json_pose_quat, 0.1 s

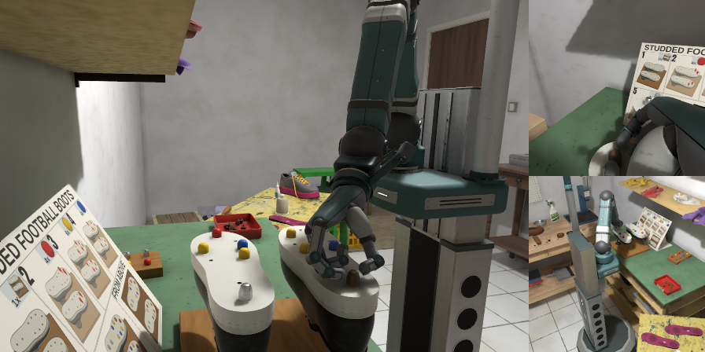R 417 476 189, -10 64 -76, 99 16 0, 12, tips 18 28 106, 17 66 108, 7 43 74. Base. Camera 638 882 409, -24 -95 -19, -97 24 1
{"arm": {"position": [0.417, 0.476, 0.189], "rotation": [0.261, -0.610, -0.714, -0.223], "gripper": 0.012, "thumb": [0.018, 0.028, 0.106], "index": [0.017, 0.066, 0.108], "middle": [0.007, 0.043, 0.074]}, "base": [0.000, 0.000, 0.000]}

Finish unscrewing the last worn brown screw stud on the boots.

{"arm": {"position": [0.417, 0.475, 0.184], "rotation": [0.261, -0.610, -0.715, -0.221], "thumb": [0.018, 0.027, 0.107]}}
